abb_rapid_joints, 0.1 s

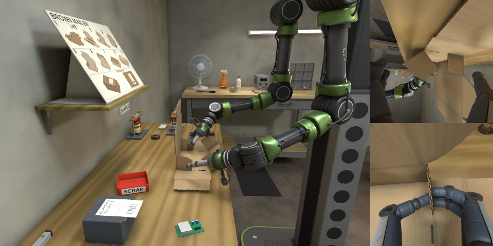R joints -4 -7 86 55 -52 52, 540 -119 32, 65 4 -76, 4 -100 -2, 0, tips 0 -6 127, 12 8 129, -12 8 130. L joints 26 -18 92 74 -50 154, 428 167 70, 28 -81 -52, 95 30 5, 126, tips 0 89 137, 12 -88 138, -12 -87 138. Torso joints 737. Base. Camera 453 1033 498, 8 -96 -28, -100 -8 -1
T_ROB_R: MoveAbsJ [-3.9,-7.4,86.3,54.6,-51.7,51.7], vmax, fine, tool0;
T_ROB_R: g_MoveTo 0.0;
T_ROB_R: Set_thumb [0.0,-6.3,127.3];
T_ROB_R: Set_index [11.5,7.8,129.3];
T_ROB_R: Set_middle [-11.5,8.0,130.4];
T_ROB_L: MoveAbsJ [25.6,-17.5,92.2,74.0,-50.4,154.2], vmax, fine, tool0;
T_ROB_L: g_MoveTo 126.1;
T_ROB_L: Set_thumb [0.0,89.0,136.7];
T_ROB_L: Set_index [11.5,-87.6,138.3];
T_ROB_L: Set_middle [-11.5,-87.2,138.4];
Set_torso [737.3];
Set_base [0.0,0.0,0.0];

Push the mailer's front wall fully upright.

T_ROB_R: MoveAbsJ [-3.7,-7.1,85.2,55.0,-52.0,51.4], vmax, fine, tool0;
T_ROB_R: Set_thumb [0.0,7.9,118.1];
T_ROB_R: Set_index [11.5,-7.0,122.1];
T_ROB_R: Set_middle [-11.5,-8.9,117.4];
T_ROB_L: MoveAbsJ [21.6,-17.0,86.1,80.0,-43.7,150.3], vmax, fine, tool0;
T_ROB_L: Set_thumb [0.0,88.8,136.2];
T_ROB_L: Set_index [11.5,-87.9,138.1];
T_ROB_L: Set_middle [-11.5,-87.5,138.2];
Set_base [-0.1,-0.2,0.0];
